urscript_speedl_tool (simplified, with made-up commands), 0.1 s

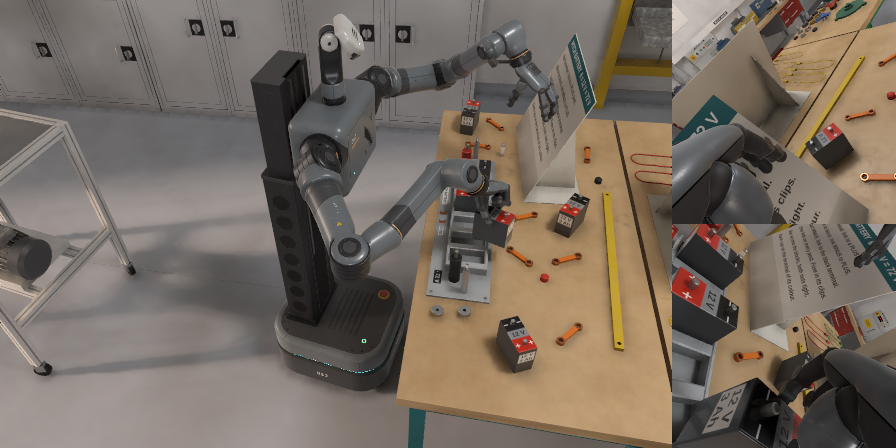R 361 1067 1143, 26 94 -21, 72 -5 70, 26, tips 15 16 123, 26 73 125, 6 45 63, -14 42 57. L 502 930 1438, -1 100 0, -75 -1 66, 96, tips 17 13 122, 29 -106 123, 6 -107 125, -18 -107 121. Base. Camera 1229, -5 68 73, 100 7 0

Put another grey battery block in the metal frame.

right: speedl(in_tool([0.187, 0.130, -0.048, -0.26, -0.03, -0.81]), a=5)
right: rq_move(227)
right: set_thumb([0.000, 0.000, 0.000])
right: set_index([0.000, 0.000, 0.000])
right: set_middle([0.000, 0.000, 0.000])
right: set_ring([0.000, 0.000, 0.000])
left: speedl(in_tool([0.000, 0.000, 0.000, 0.00, 0.00, 0.00]), a=5)
left: rq_move(0)
left: set_thumb([0.000, 0.000, 0.000])
left: set_index([0.000, 0.000, 0.000])
left: set_middle([0.000, 0.000, 0.000])
left: set_ring([0.000, 0.000, 0.000])
set_base([0.000, 0.000, 0.00])
